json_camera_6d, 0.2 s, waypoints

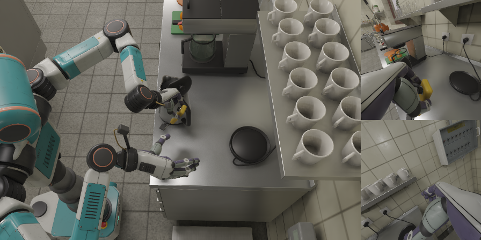R 2 84 823, 63 -33 71, 72 58 -37, 93, tips 15 -10 122, 21 103 119, 4 105 123, -13 105 119, -28 101 98. L 0 -39 1115, 44 59 68, -35 81 -47, 18, tips 15 -17 122, 15 -68 123, 6 -33 75, -8 -29 68, -17 -31 61. Camera 1215, -2 -50 -86
{"right": {"position": [0.002, 0.084, 0.823], "rotation": [0.292, -0.741, -0.604, 0.723, 0.584, -0.368], "gripper": 0.093, "thumb": [0.015, -0.010, 0.122], "index": [0.021, 0.103, 0.119], "middle": [0.004, 0.105, 0.123], "ring": [-0.013, 0.105, 0.119], "little": [-0.028, 0.101, 0.098]}, "left": {"position": [0.000, -0.039, 1.115], "rotation": [0.826, 0.029, -0.563, -0.351, 0.807, -0.474], "gripper": 0.018, "thumb": [0.015, -0.017, 0.122], "index": [0.015, -0.068, 0.123], "middle": [0.006, -0.033, 0.075], "ring": [-0.008, -0.029, 0.068], "little": [-0.017, -0.031, 0.061]}}

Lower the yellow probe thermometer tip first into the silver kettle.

{"right": {"position": [0.002, 0.084, 0.823], "rotation": [0.292, -0.741, -0.605, 0.723, 0.585, -0.368], "gripper": 0.093, "thumb": [0.015, -0.010, 0.122], "index": [0.021, 0.103, 0.119], "middle": [0.004, 0.105, 0.123], "ring": [-0.013, 0.105, 0.119], "little": [-0.028, 0.101, 0.098]}, "left": {"position": [-0.021, -0.062, 1.097], "rotation": [0.771, 0.142, -0.621, -0.501, 0.738, -0.453], "gripper": 0.003, "thumb": [0.015, -0.024, 0.121], "index": [0.016, -0.062, 0.122], "middle": [0.006, -0.033, 0.076], "ring": [-0.008, -0.029, 0.068], "little": [-0.016, -0.031, 0.062]}}
